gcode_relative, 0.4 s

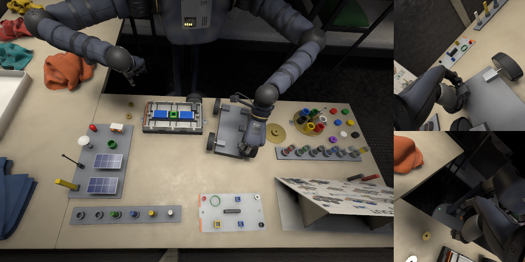R 271 -291 133, 0 0 -100, -98 19 0, 43, tips 15 18 124, 24 76 125, 7 76 125, -10 40 66, -21 39 59. L 624 102 68, 0 0 -100, -92 39 0, 18, tips 15 -29 124, 24 -62 126, 7 -62 125, -10 -41 57, -22 -41 52. Base. Camera 864 -182 744, -44 15 -89, 20 98 6

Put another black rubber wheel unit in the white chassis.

T2 G91 G1 X-13.9 Y-18.1 Z69.8 A-0.1 B0.0 C-8.1 S3.0
T2 M100 (ring) -1.0 -0.7 -0.3
